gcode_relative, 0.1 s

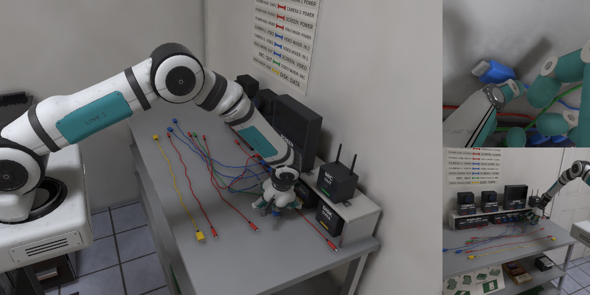R 709 38 19, 14 35 -93, 34 86 37, 20, tips 0 1 145, 26 -9 108, 16 22 108, -16 21 109, -25 -8 109. Base. Camera 231 -630 755, 33 78 -53, 92 -39 0

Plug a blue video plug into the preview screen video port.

G91 G1 X-1.7 Y-5.3 Z-0.4 A0.0 B0.0 C0.0 S22.2
